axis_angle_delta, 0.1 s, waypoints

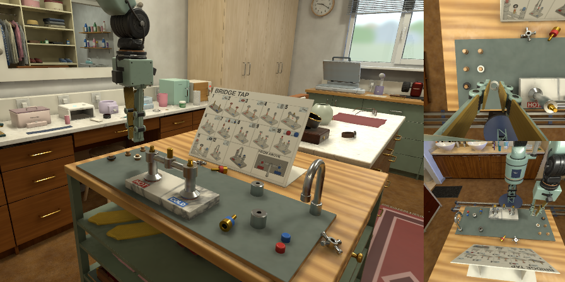R 864 69 994, 1 1 -100, -16 -99 -2, 25. Camera 323 -681 1257, 75 59 -30, 63 -78 4

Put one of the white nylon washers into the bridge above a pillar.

position: -4.0 -10.9 3.0; rotation: -0.18 0.08 0.98 6.2; gripper: 1.6
